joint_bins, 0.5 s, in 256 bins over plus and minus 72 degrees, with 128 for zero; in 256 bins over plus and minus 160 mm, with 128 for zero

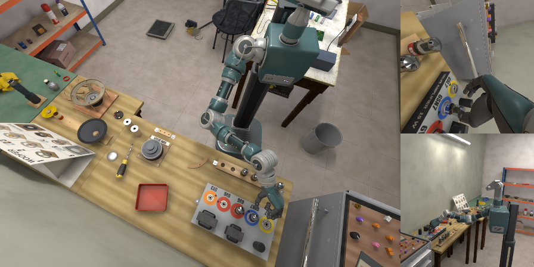R joints 52 18 -44 91 31 -67 -32, 681 5 121, 58 -24 -77, 40 92 1, 39, tips 15 19 125, 24 73 126, 7 73 126, -10 40 62, -22 40 55. Torso joints 646. Base. Camera 765 -242 891, -43 -7 -90, -18 98 1

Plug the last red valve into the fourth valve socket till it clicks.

121 108 113 147 83 89 171 110 128 128 128 128 128 128 128 128 128 128 128 129 128 127 129 128 128 128 128
